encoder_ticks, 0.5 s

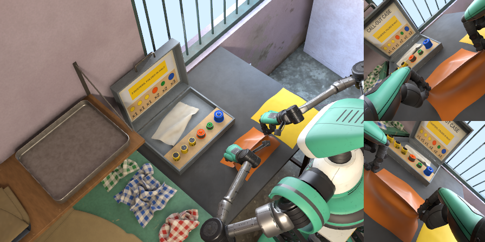R joints 76 61 -92 133 -149 67 -102, 423 -116 77, 0 5 -100, 99 14 1, 0, tips 14 37 123, 25 44 124, 3 45 122, -10 43 56, -22 42 51. L joints 57 51 -74 130 25 -77 71, 426 78 74, 1 -5 -100, -99 14 -1, 0, tips 14 -41 122, 25 -47 125, 6 -52 121, -10 -43 56, -22 -41 51. Torso joints 219. Base. Camera -149 761 1751, 45 -33 -83, -70 -71 -10
2914,2736,1000,3566,348,2814,882,0,14,37,123,25,44,124,3,45,122,-10,43,56,-22,42,51,2701,2624,1207,3531,2335,1176,2858,0,14,-41,122,25,-47,125,6,-52,121,-10,-43,56,-22,-41,51,219,0,0,2048

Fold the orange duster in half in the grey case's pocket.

2967,2740,1043,3567,454,2838,834,0,18,60,113,19,34,119,5,39,118,-10,44,55,-21,42,51,2764,2619,1238,3535,2426,1139,2835,0,18,-60,113,19,-34,118,6,-48,119,-11,-43,56,-21,-41,51,218,0,0,2048
